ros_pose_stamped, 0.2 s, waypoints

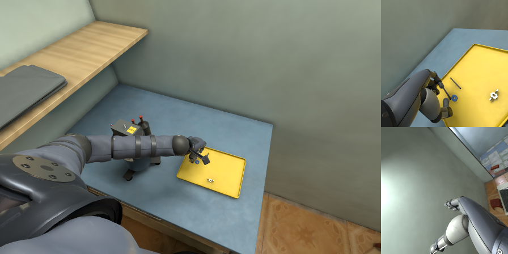R 428 -343 1634, 94 33 -6, 31 -93 -21, 96, tips 15 -12 123, 21 106 124, 4 106 125, -13 107 122, -28 104 102. L 506 235 880, 0 -1 -100, -100 7 0, 15, tips 17 -26 106, 17 -68 107, 6 -44 74, -10 -40 66, -21 -39 60. Base. Head 31 50. Camera 117 39 1598, 55 33 -76, 51 -86 0
right_pose: {position: {x: 0.4283, y: -0.3427, z: 1.6338}, orientation: {x: -0.726, y: -0.047, z: -0.661, w: 0.184}}
right_gripper: {position: 0.0960}
right_thumb: {thumb_x: 0.0149, thumb_y: -0.0120, thumb_z: 0.1231}
right_index: {index_x: 0.0211, index_y: 0.1056, index_z: 0.1242}
right_middle: {middle_x: 0.0039, middle_y: 0.1063, middle_z: 0.1253}
right_ring: {ring_x: -0.0125, ring_y: 0.1067, ring_z: 0.1216}
right_little: {little_x: -0.0281, little_y: 0.1044, little_z: 0.1022}
left_pose: {position: {x: 0.5062, y: 0.2354, z: 0.8799}, orientation: {x: 0.681, y: -0.733, z: 0.001, w: 0.003}}
left_gripper: {position: 0.0150}
left_thumb: {thumb_x: 0.0169, thumb_y: -0.0258, thumb_z: 0.1063}
left_index: {index_x: 0.0173, index_y: -0.0680, index_z: 0.1074}
left_middle: {middle_x: 0.0064, middle_y: -0.0436, middle_z: 0.0741}
left_ring: {ring_x: -0.0097, ring_y: -0.0405, ring_z: 0.0659}
left_little: {little_x: -0.0214, little_y: -0.0387, little_z: 0.0596}
base: {forward: 0.0000, left: 0.0000, turn_left: 0.000}
head: {pan: 0.539, tilt: 0.869}

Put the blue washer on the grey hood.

right_pose: {position: {x: 0.4279, y: -0.3424, z: 1.6339}, orientation: {x: -0.725, y: -0.047, z: -0.662, w: 0.184}}
left_pose: {position: {x: 0.5057, y: 0.2361, z: 0.8643}, orientation: {x: 0.681, y: -0.732, z: 0.002, w: 0.002}}
left_gripper: {position: 0.0147}
left_thumb: {thumb_x: 0.0168, thumb_y: -0.0258, thumb_z: 0.1065}
left_index: {index_x: 0.0173, index_y: -0.0682, index_z: 0.1073}
left_middle: {middle_x: 0.0063, middle_y: -0.0434, middle_z: 0.0746}
left_ring: {ring_x: -0.0098, ring_y: -0.0406, ring_z: 0.0653}
left_little: {little_x: -0.0210, little_y: -0.0388, little_z: 0.0593}
head: {pan: 0.537, tilt: 0.869}
